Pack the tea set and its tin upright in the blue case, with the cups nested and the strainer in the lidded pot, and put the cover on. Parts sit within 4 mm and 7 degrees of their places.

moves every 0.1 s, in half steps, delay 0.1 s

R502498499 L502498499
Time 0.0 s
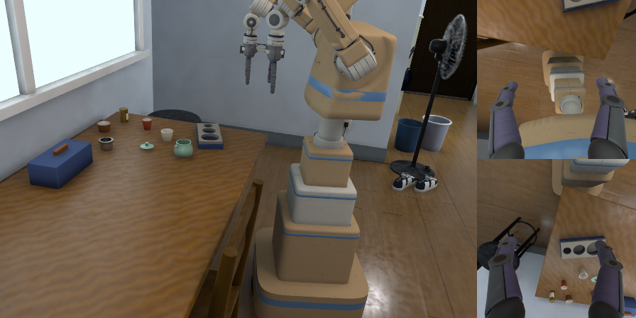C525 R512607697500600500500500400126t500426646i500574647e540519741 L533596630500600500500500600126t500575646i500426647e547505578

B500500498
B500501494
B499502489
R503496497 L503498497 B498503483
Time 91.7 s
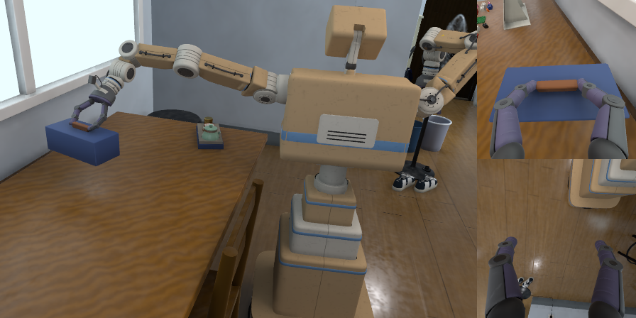C525 R700622668499600490400500510126t500426646i500574647e716547624 L382619557466558426409500541063t500541646i500461646e457575606

L559496516500466500500e500502556
L564492518500464500500e505498553
L570492523500464500500e503496553
L571494527501464498500e506502555
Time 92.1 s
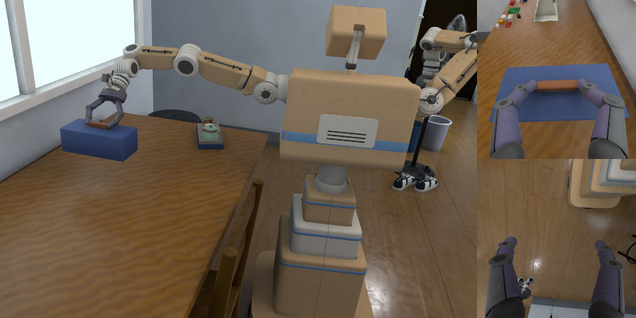C525 R700622668499600490400500510126t500426646i500574647e716547624 L396618562486558420401500517063t500541646i500461646e458575618

L572494533502462499500e508506554
L574492536502462499500e508508554
L575492540502462499500e511508551
L571494543502464499500e512506555
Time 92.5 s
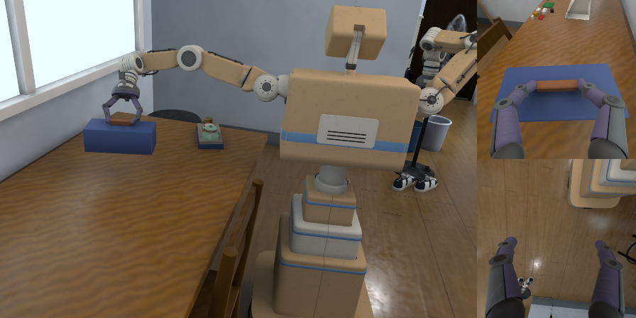C525 R700622669499600490400500510126t500426646i500574647e716547624 L411617570509558419401500488063t500541646i500461646e460576629

L571494548501464498500e522500560
L574494553501462498500e525500563
L575492555502462499500e526498559
L572492560504462499500e527500555
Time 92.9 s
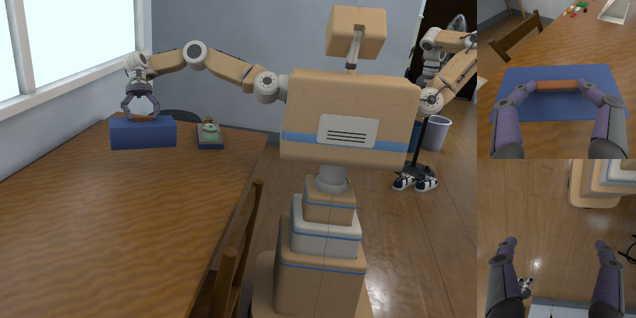C525 R700622669499600490400500510126t500426646i500574647e716547624 L427617581531557424408499462063t500541646i500461646e464575641

L569492563503462497500e528500552
L565494564503462497500e528496546
L566492568502462499500e531490541
L565492570502462499500e529486535
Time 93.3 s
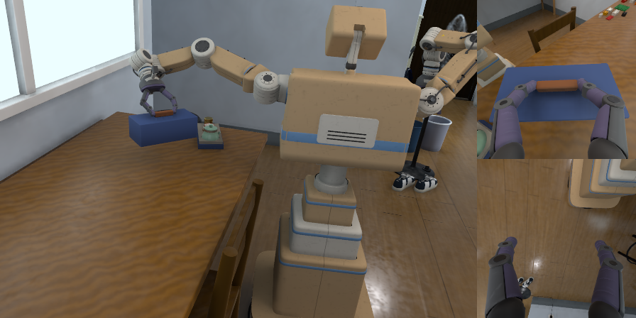C525 R700622668499600490400500510126t500426646i500574647e716547624 L441616595551558436422499437063t500541646i500461646e471574651

L560492574504464499500e529480527
L556492577504464499500e529472519
L555492578504464499500e526464511
L553492580503462497500e522444491
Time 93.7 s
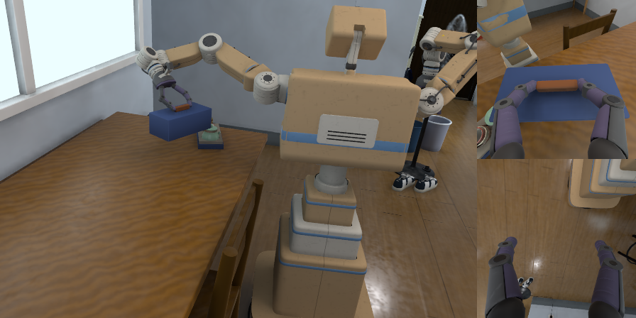C525 R700622668499599490400500510126t500426646i500574647e716547624 L454615612566558452442499419063t500541646i500461646e477568655

L549492581501462498500e517424466
L545492580502462499500e509422445
L542490585504462501500e499434435
L538492585504464501500e492454438
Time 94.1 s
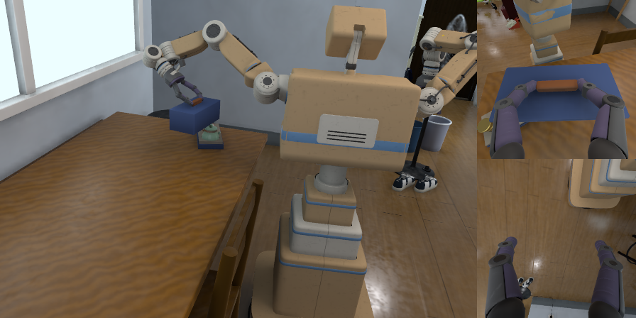C525 R700622668499599490400500510126t500426646i500574647e716547624 L465615631577558472467499406063t500541646i500461646e479553646

L536494585502462499500e483470436
L530496581502464499500e477486436
L526498580504464501500e470500436
L521498571504468501500e466512443
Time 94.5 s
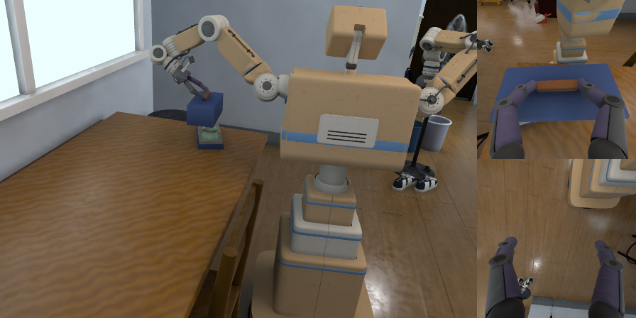C525 R700622668499599490400500510126t500426646i500574647e716547624 L472615650581558494493499400063t500541646i500461646e475550633

L516500560504474499500e465520452
L511504543502482501500e470524463
L506508527502486501500e475524472
L504512513e480524481
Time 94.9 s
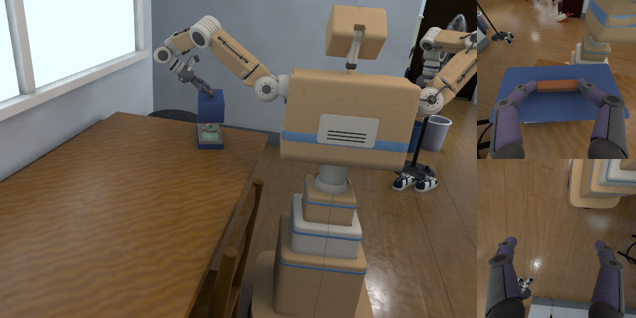C525 R700622668499599490400500510126t500426646i500574647e716547624 L475617662581558508510499401063t500541646i500461646e468554625

L503516503e483520486
L502512499
hold
hold
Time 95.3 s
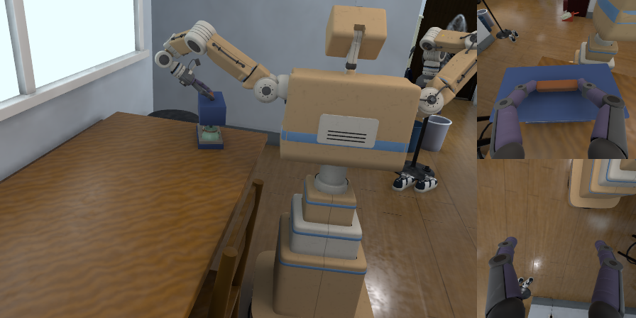C525 R700622668499600490400500510126t500426646i500574647e716547624 L475620663581558510512500401063t500541646i500461646e466557623

L499512498500498500500
L498530499
L498542499
L499546498
